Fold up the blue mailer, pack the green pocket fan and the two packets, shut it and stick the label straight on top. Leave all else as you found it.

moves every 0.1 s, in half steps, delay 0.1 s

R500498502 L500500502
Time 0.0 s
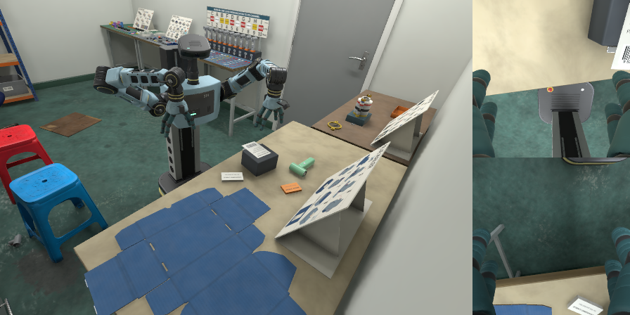C535 R445634483500600500578500563112t519434631i519566631m481566631r481434631e372592500 L547632507500600500422500437112t519566631i519434631m481434631r481566631e535592581

R500496502 L500496502
R500486502e502488500 L500486502e500490498
R500474502e502474500 L500472504e500476498
R500458504e502458500 L500458504e500460498
R500444504e502448500 L500444504e498450498
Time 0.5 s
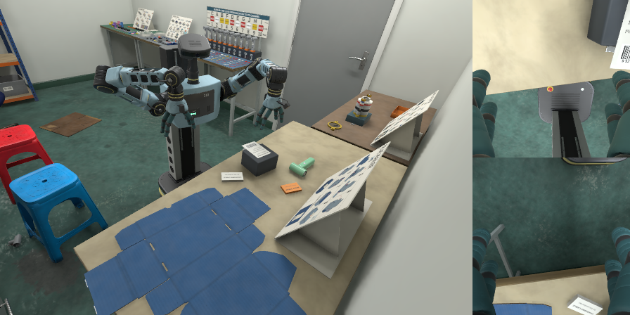C535 R445633483500600500578500563112t519434631i519566631m481566631r481434631e372591500 L547630507500600500422500437112t519566631i519434631m481434631r481566631e535590581

R500432504e504440500 L500434502e496444496
R500430502e504436500 L500430502e496442494
R500434502e504436500 L500434502e498442496
R500438502e502438500 L500438504e500442498
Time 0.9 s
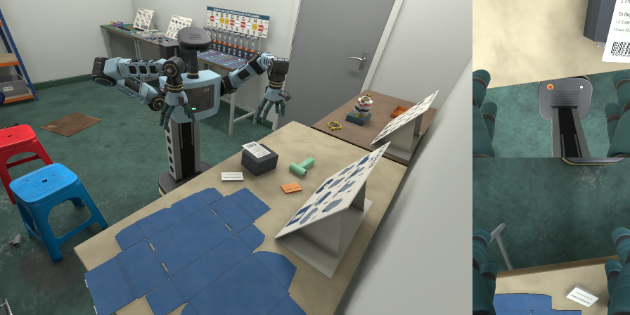C535 R445623483500600500578500563112t519434631i519566631m481566631r481434631e372582500 L547621507500600500422500437112t519566631i519434631m481434631r481566631e534582581

R500440502e502440500 L500440504e500442498
R500438502e502440500 L500440504e500442498
R500438502e502440500 L500438502e498442496
R500438504e502440498 L500438502e500442496
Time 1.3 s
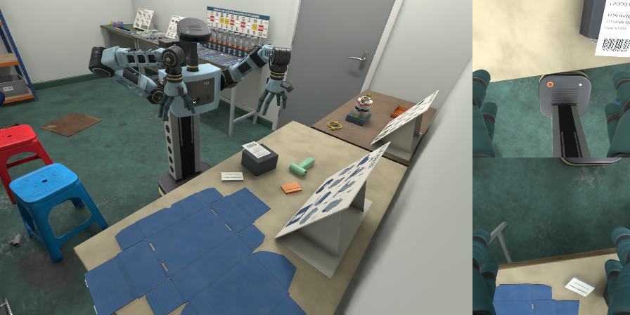C535 R445614483500600500578500563112t519434631i519566631m481566631r481434631e372573500 L547612507500600500422500437112t519566631i519434631m481434631r481566631e534573581

R500440504e502440498 L500440502e500442498
R500438504e502440498 L500440504e500442498
R500442502e502440500 L500442504e500442498
R500440502e502440500 L500440504e500442498
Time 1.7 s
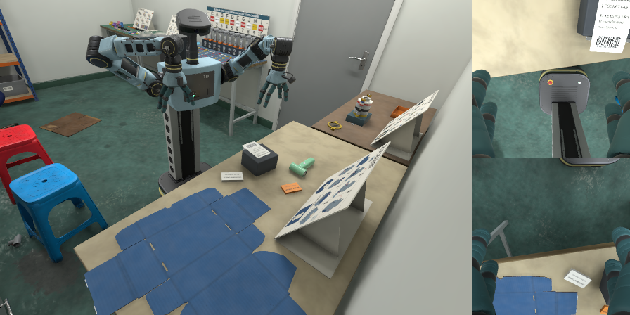C535 R445605483500600500578500563112t519434631i519566631m481566631r481434631e372564500 L547603507500600500422500437112t519566631i519434631m481434631r481566631e534564581

R500442502e502440500 L500442502e500442498
R500440504e502440498 L500442502e500442498
R500446504e500442498 L500448502e502442500
R500458504e500450496 L500458504e504450500
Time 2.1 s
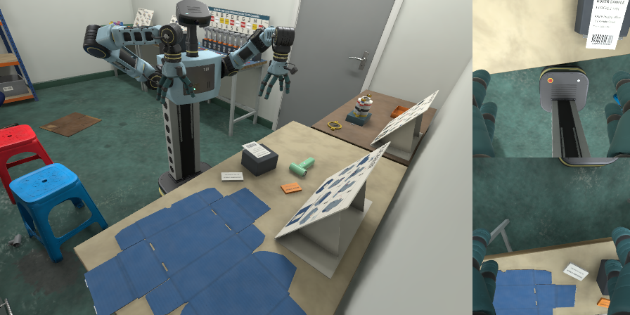C535 R445596483500600500578500563112t519434631i519566631m481566631r481434631e372555500 L547594507500600500422500437112t519566631i519434631m481434631r481566631e534555581

R500472502e500466498 L500472504e504466500
hold
hold
hold
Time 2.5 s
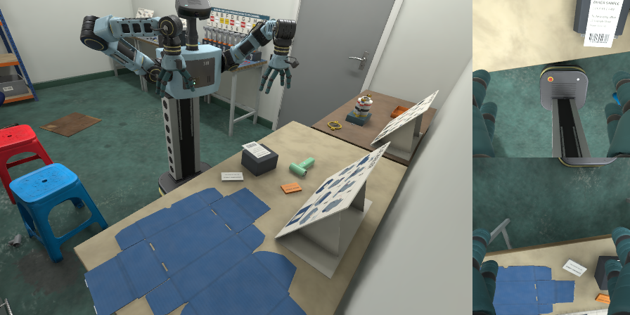C535 R445591483500600500578500563112t519434631i519566631m481566631r481434631e372549500 L547588507500600500422500437112t519566631i519434631m481434631r481566631e535548581

hold
R528526505498500496500
R556556507498500492500
R580580508499500490500
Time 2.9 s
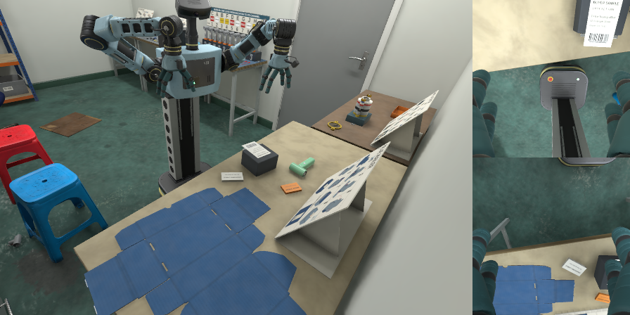C535 R447592483501600500578499563112t519434631i519566631m481566631r481434631e372548500 L547588507500600500422500437112t519566631i519434631m481434631r481566631e535548581

R590590509499500488500
R592592509499500486500
R588590511497498486500e562500469
R564566509e547506472 L498498504
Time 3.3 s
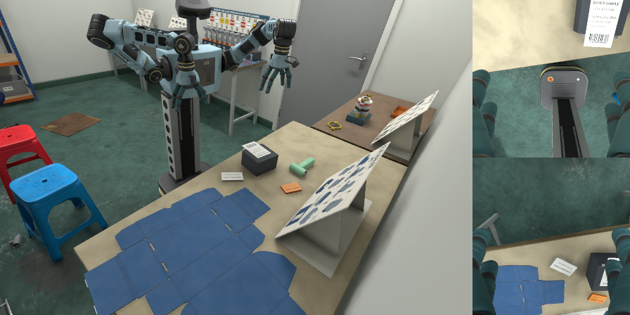C535 R460606483506600499577496563112t519434631i519566631m481566631r481434631e380546497 L547588507500600500422500437112t519566631i519434631m481434631r481566631e535548581

R538538508
R516516505500500494500
hold
hold
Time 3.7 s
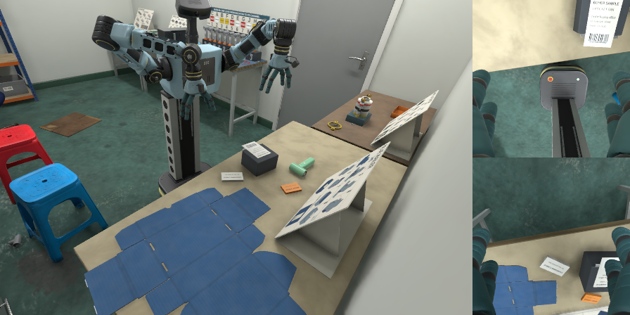C535 R467612484509600499577494564112t519434631i519566631m481566631r481434631e386547493 L547588507500600500422500437112t519566631i519434631m481434631r481566631e535548581

hold
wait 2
R500498504
R500496506
hold
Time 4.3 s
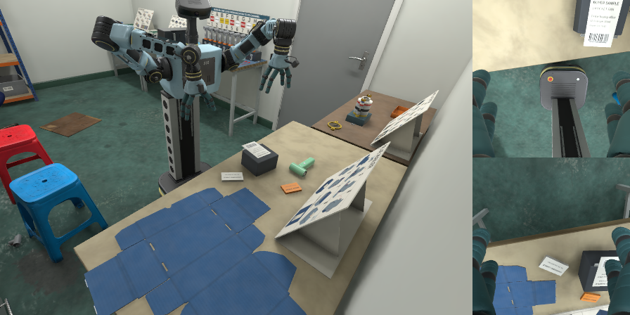C535 R467612484510599499577493564112t519434631i519566631m481566631r481434631e386547493 L547588507500600500422500437112t519566631i519434631m481434631r481566631e535548581

hold
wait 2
L498500502
L492504496496502506500
L479510485489502513500
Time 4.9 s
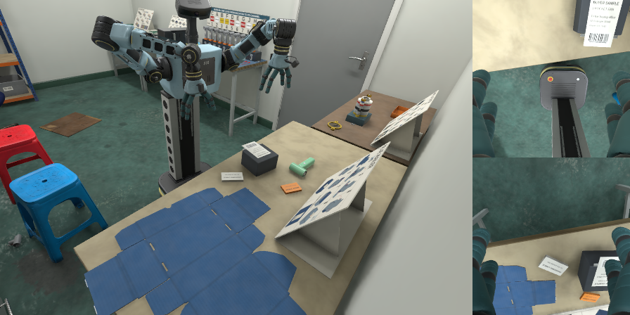C535 R467612484510599499577493564112t519434631i519566631m481566631r481434631e386547493 L547588507500600500422500437112t519566631i519434631m481434631r481566631e535548581

L459518472479504527500
L438522457468504540500e525516511
L417518446459504556500e535522518
L397506435450500572500e541528522
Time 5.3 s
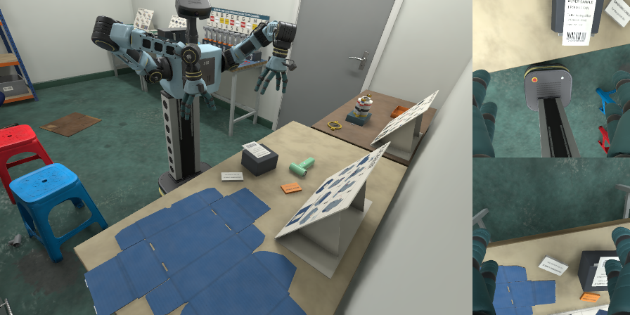C535 R467612484510599499577493564112t519434631i519566631m481566631r481434631e386547493 L540591501486598490422483439112t519566631i519434631m481434631r481566631e537549582

L382482428442492585500e551534529
L380450426437480601500e558542537
L390412428436466615500e564550545
L419378434439452627500e567558552
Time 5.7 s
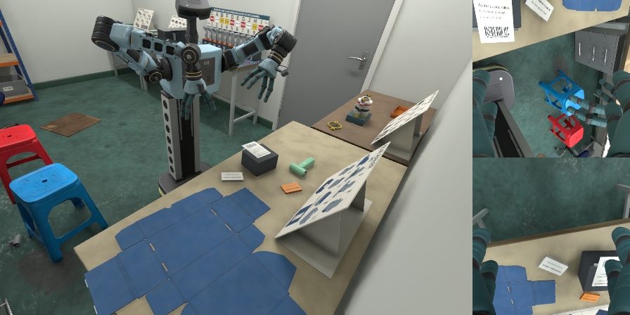C535 R467612484510599499577493564112t519434631i519566631m481566631r481434631e386547493 L522588489448577462443436449112t519566631i519434631m481434631r481566631e544553586

L463354444449436636500e567562560
L518348459461422642500e567570570
L573366476480410647500e562572577
L619402492499404644500e556578579
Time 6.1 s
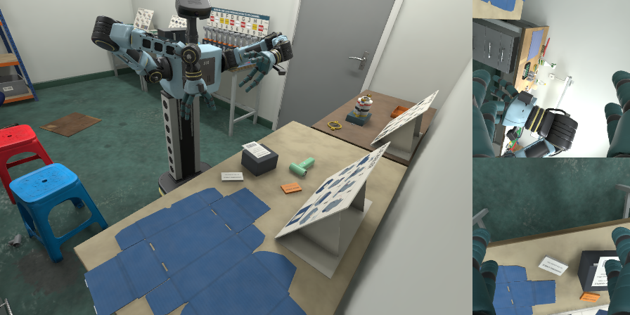C535 R467612484510599499577493564112t519434631i519566631m481566631r481434631e386547493 L515566479433518428515408464112t519566631i519434631m481434631r481566631e553561594

L630440503509406627500
L612462506515410597500e530562540
L582478510523416567500e519552517
L563502521535424552500e512546499
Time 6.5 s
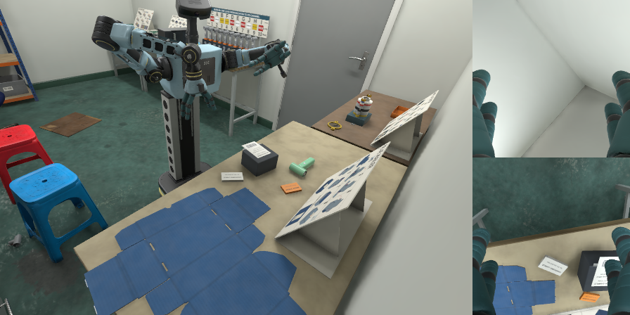C535 R467612485510599499577493564112t519434631i519566631m481566631r481434631e386547493 L534554478475488404579440487112t519566631i519434631m481434631r481566631e560571605

L564558539559430561500e510544499
L571624564580434584500e510540507
L565682595595434603500e511540521
L544708626603436607500e509536522
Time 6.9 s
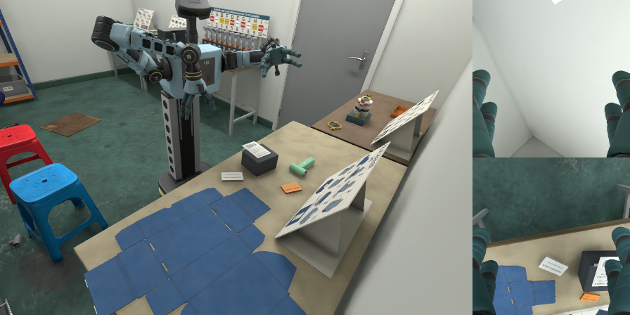C535 R467612484510599499577493564112t519434631i519566631m481566631r481434631e386547493 L545564483512516402596473507112t519566631i519434631m481434631r481566631e562578606

L514706653607438602500e509534526
L489682672608444588500e507528524
L473652681604452571500e505524520
L465620680599462557500e503524514
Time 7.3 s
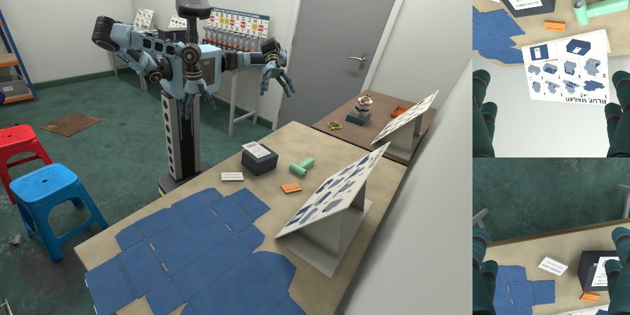C535 R467612485510599499577493564112t519434631i519566631m481566631r481434631e386547493 L549595506516570430592514535112t519566631i519434631m481434631r481566631e564583611

L463588670590470545500e503520516
L466560652578476534500e502518508
L471540631567482523500
L479524603553488517500
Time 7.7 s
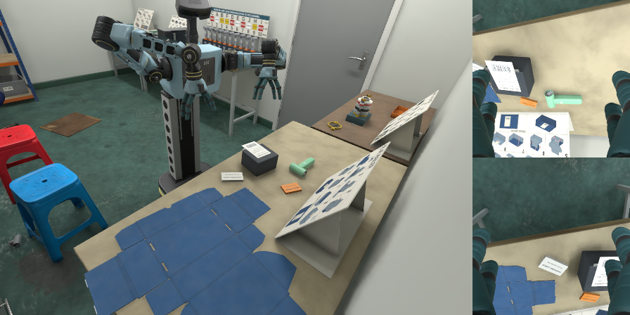C535 R467612485510599499577493564112t519434631i519566631m481566631r481434631e386547493 L543610532504595469581515557112t519566631i519434631m481434631r481566631e564587615

L486514573538492510500
L492506544524496505500
hold
hold
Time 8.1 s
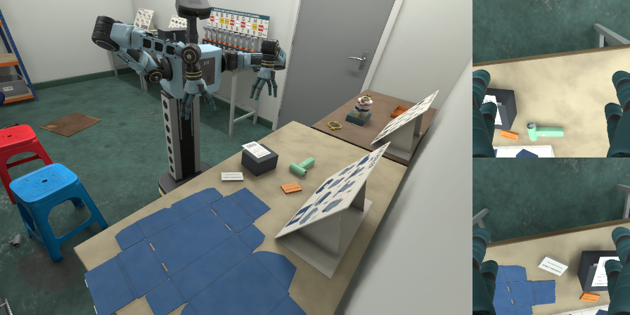C535 R467612485510599499577493564112t519434631i519566631m481566631r481434631e386547493 L541613543500599488578508562112t519566631i519434631m481434631r481566631e565588616

hold
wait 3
L498498504
hold
hold
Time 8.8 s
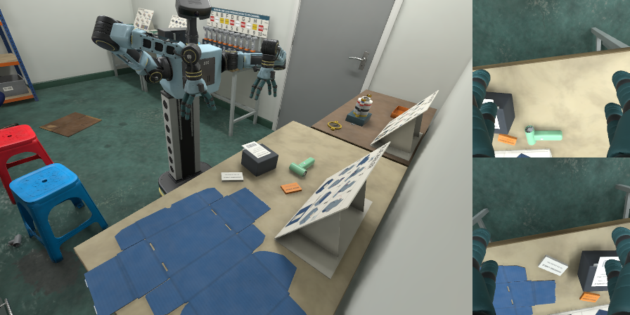C535 R467612485510599499577493564112t519434631i519566631m481566631r481434631e386547493 L541613544499600490578507563112t519566631i519434631m481434631r481566631e564588616

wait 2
R496498498
R490494491498504500500
R477488477496510498500
R460480462496518496500e461506512
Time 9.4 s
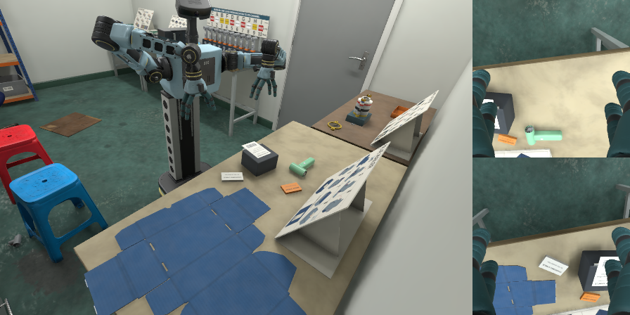C535 R467612484510599499577493563112t519434631i519566631m481566631r481434631e385547493 L541613544499600490578507563112t519566631i519434631m481434631r481566631e565588616

R441472445494526494500e443510519
R421468434496534492500e427518524 L496498502
R404466427497540490500e412532528
R392472428501544486500e402550527
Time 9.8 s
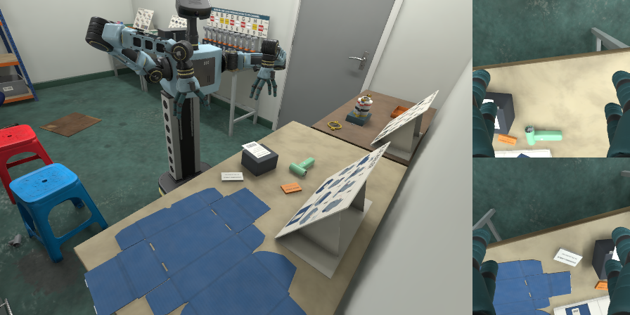C535 R460608477513599495584492554112t519434631i519566631m481566631r481434631e378549496 L541613544499600490578507563112t519566631i519434631m481434631r481566631e564588616

R385482434505544484500e400566527
R389496446509542480500e405586521
R402512461515536481500e415604514
R425528478521528479500
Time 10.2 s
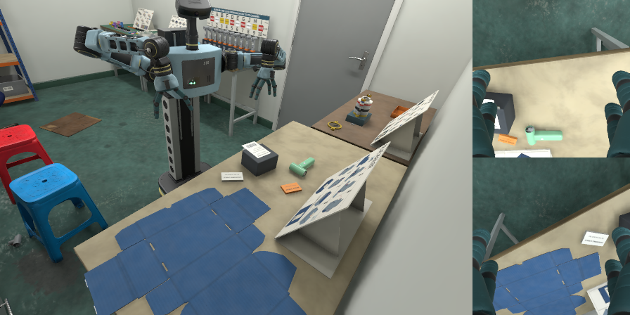C535 R443605466521598493593483534112t519434631i519566631m481566631r481434631e362559500 L540612544499599490578507563112t519566631i519434631m481434631r481566631e564588616

R456542494525518481500e459628486
R490550507525506483500e485628471
R525550523523494487500e514626455
R556546537520482491500
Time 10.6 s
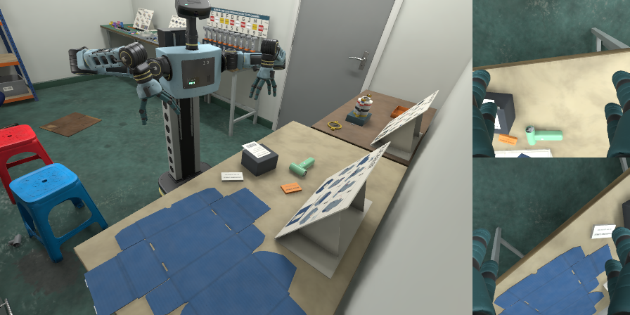C535 R434610463532595502593468519112t519434631i519566631m481566631r481434631e353578499 L540612544499600490578507563112t519566631i519434631m481434631r481566631e564587616

R580536548514472497500e578628424
R595524555508464502500e588572426
R603508559498460508500e594518433
R601496563489458513500e601496435
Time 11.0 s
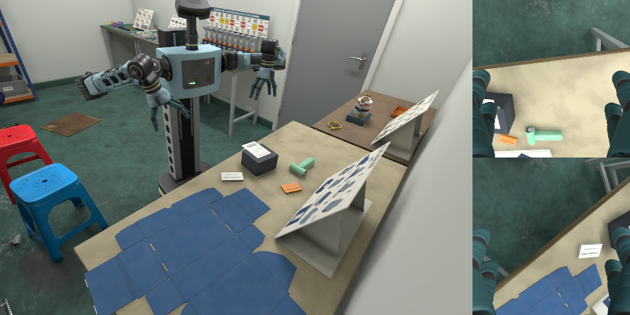C535 R444616469534593515589463526112t519434631i519566631m481566631r481434631e362597489 L540612544499600490578507563112t519566631i519434631m481434631r481566631e564588616

R593488563481460517500e611484440
R581484556477462519500e605476449
R568482550473468519500e596464461
R552482541473472519500e584458470
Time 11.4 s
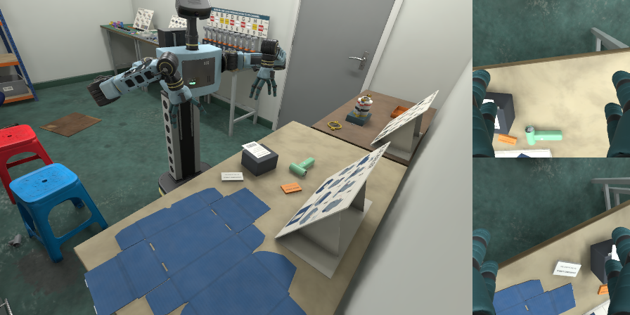C535 R459616478523596514584473547112t519434631i519566631m481566631r481434631e378596479 L541612544499600490578507563112t519566631i519434631m481434631r481566631e564588616

R538482534473478517500e569458480 Le500496502
R529486526477484513500e555464487 Le500508498
R517488517484490509500e540474492
R509492511490494505500e520480497
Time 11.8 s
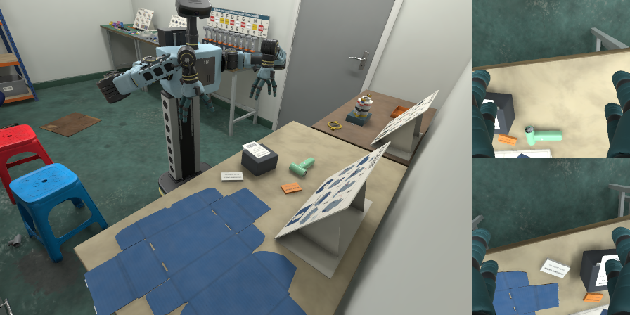C535 R466613483512599503578489561112t519434631i519566631m481566631r481434631e390590475 L541612544499600490578507563112t519566631i519434631m481434631r481566631e564587616

Re510490499
hold
hold
hold
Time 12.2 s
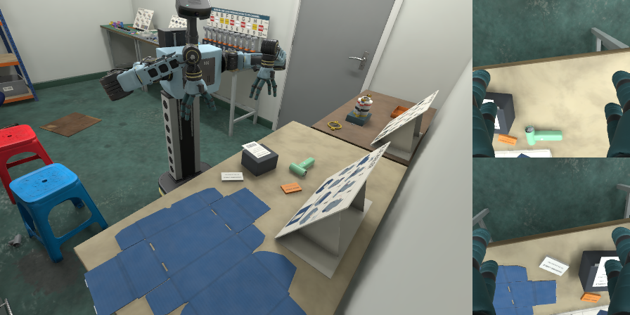C535 R467612484510600499577493563112t519434631i519566631m481566631r481434631e392588475 L541612544499600490578507563112t519566631i519434631m481434631r481566631e564588615

hold
hold
hold
R498500500
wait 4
B501496501
B503490502
B505482503
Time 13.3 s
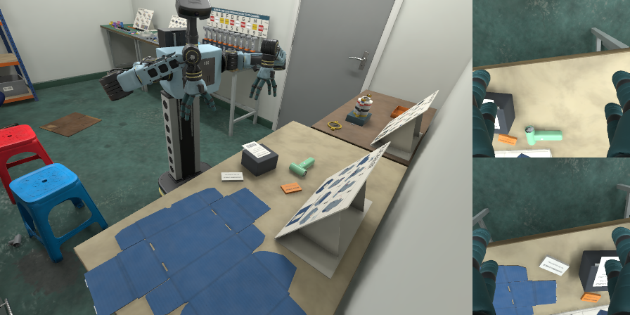C535 R467612484510600499577493563112t519434631i519566631m481566631r481434631e392588475 L541612544499599490578507563112t519566631i519434631m481434631r481566631e564588615

B506475504
B508468505
B510462506
B512456507
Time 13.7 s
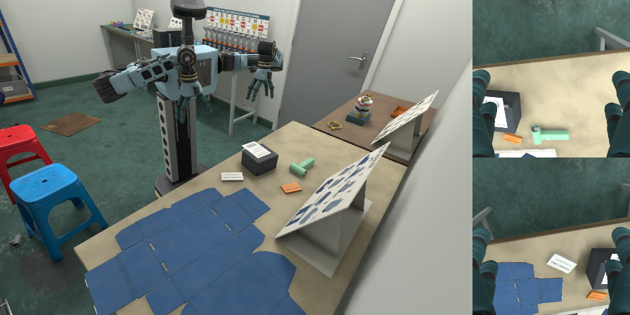C535 R462612476510600499576493564112t519434631i519566631m481566631r481434631e387588466 L535613537499599490577507564112t519566631i519434631m481434631r481566631e558588608

B513451508
B515446509
B516441509
B517436510
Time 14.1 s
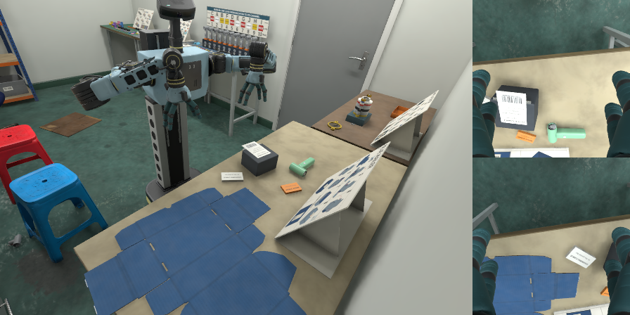C535 R453612460510600499575493566112t519434631i519566631m481566631r481434631e378588448 L525612523500599490575507565112t519566631i519434631m481434631r481566631e546588595

B518433511
B519430511
B520428511
B520427512
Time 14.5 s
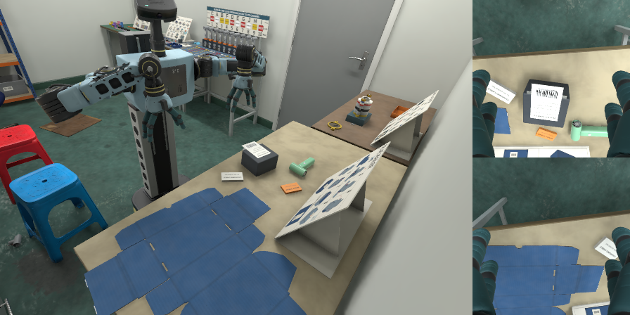C535 R441612437510600499573493568112t519434631i519566631m481566631r481434631e366588424 L510612502500599490573507568112t519566631i519434631m481434631r481566631e529588575

B520427512
B520426512
B520427512
B519429512
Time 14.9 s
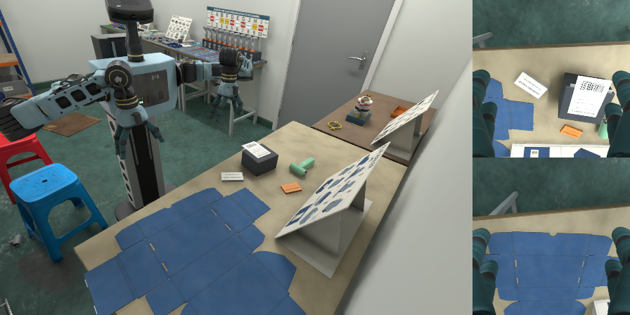C535 R428613412510600500570493571112t519434631i519566631m481566631r481434631e354588396 L495612479500600490571507570112t519566631i519434631m481434631r481566631e512588552

B518431511
B518433510
B517437510
B516442510
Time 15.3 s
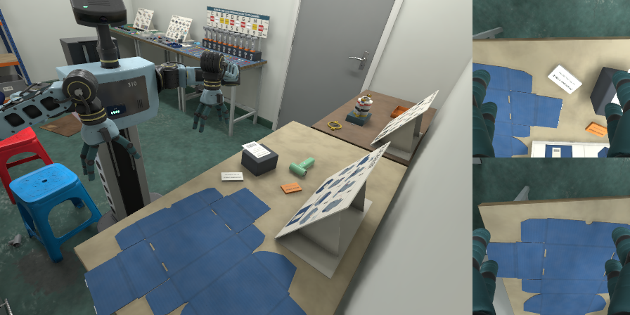C535 R416613387510600500568493573112t519434631i519566631m481566631r481434631e343588369 L481612456501600490569507572112t519566631i519434631m481434631r481566631e496588530

B515446509
B513451508
B511457507
B510463506
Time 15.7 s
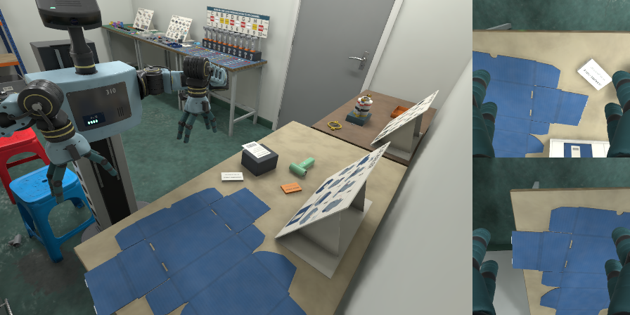C535 R408613367510600500566493575112t519434631i519566631m481566631r481434631e335588347 L471612438501600490567507574112t519566631i519434631m481434631r481566631e484588513

B508470504
B506477503
B504484503
B503490502
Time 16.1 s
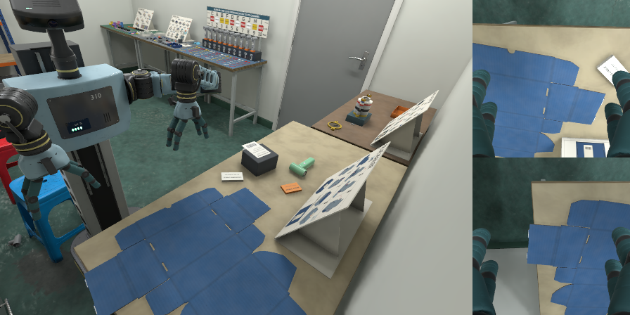C535 R403613355510600501565493576112t519434631i519566631m481566631r481434631e331588335 L465612427501600490566506575112t519566631i519434631m481434631r481566631e477588502

hold
hold
hold
R533522486494502492500t500511500i500490500m500490500r500510500 L531520480492502496500t500489500i500511500m500511500r500489500
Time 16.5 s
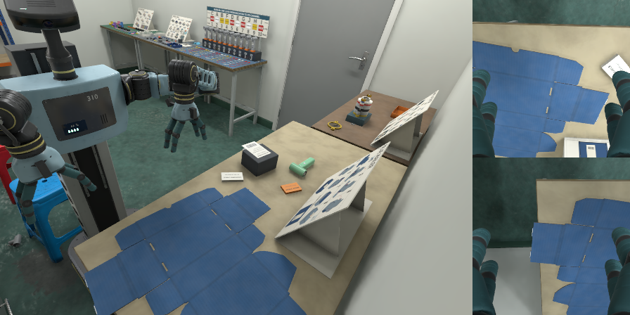C535 R402613354510600501565493576112t519434631i519566631m481566631r481434631e330588332 L464612425501600490566507575112t519566631i519434631m481434631r481566631e476588500

R564546467489504485500t500512500i500488500m500488500r500512500 L560540455486506491500t500488500i500512500m500512500r500488500
R593568451485506477500t500511500i500489500m500489500r500511500 L587558434481508487500t500489500i500511500m500511500r500489500
R607576445483506475500t500511499i500490499m500490499r500510499 L600566427479510485500t500489499i500511499m500511499r500490499
R609578444481506473500t500511500i500489500m500489500r500511500 L604568425477510483500t500489500i500511500m500511500r500489500
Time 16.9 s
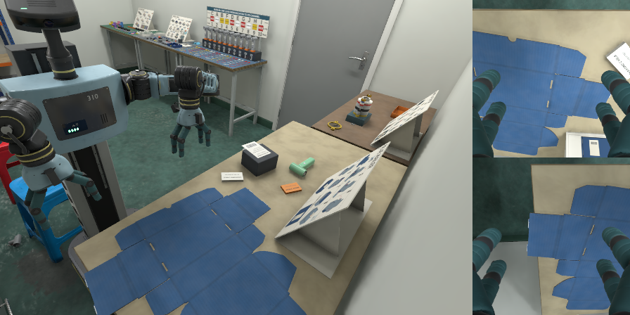C535 R410618350515599497566493575093t519446631i519555632m481555632r481445632e333590332 L471617420503599485567509573094t519554631i519445631m481445631r481555631e476590499

R609576444479506471500t500511500i500489500m500489500r500511500 L602568425475510483500t500489500i500511500m500511500r500489500
R609578444479506471500t500512500i500488500m500488500r500512500 L604568425475508483500t500488500i500512500m500512500r500488500
R609578444479508471500t500512500i500489500m500489500r500511500e548534508 L604568425475508483500t500488500i500511500m500511500r500489500e499530474
R611580444479508471500t500506500i500489500m500489500r500511500e548532510 L606568425475510483500t500494500i500511500m500511500r500489500e500526468
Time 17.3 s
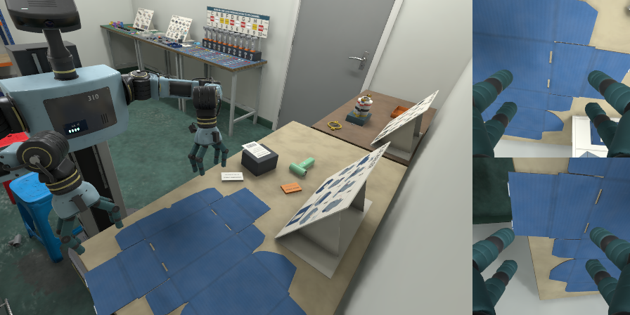C535 R427630341527595487567491573067t519459631i519543631m481543631r481457631e339595333 L487627408509596474572512569067t519541631i519457631m481457631r481543631e476595496

R611580444479508471500t500505500i500495500m500495500r500505500 L606570425475510481500t500495500i500505500m500505500r500495500
R609580444479506471500t500503500i500495500m500495500r500505500 L604568425475510481500t500497500i500505500m500505500r500495500
R605580445481506471500t500504499i500495499m500495499r500505499 L604568425475508481500t500496499i500505499m500505499r500495499
R588588454483504475500t500512497i500482496m500482496r500518496 L604568425475508481500t500489497i500517496m500517496r500483496
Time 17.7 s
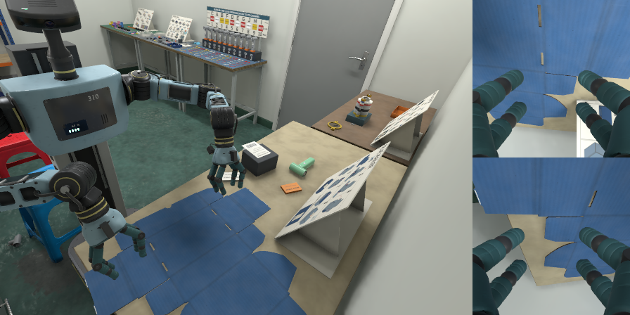C535 R445642332539589477569488572050t519468631i519534631m481534631r481466631e347600335 L504638396515591462576514563050t519532631i519466631m481466631r481534631e476600491

R566596465487504481500t500505499i500493499m500493499r500507499 L600572427475508483500t500495499i500507499m500507499r500493499
R539590480491502488500t500497501i500503501m500503501r500497501 L585582438479508485500t500503501i500497501m500497501r500503501
R518574491 L562590455483506487500t500506502
R506548498i500506501m500506501r500494501 L537586474i500494501m500494501r500506501
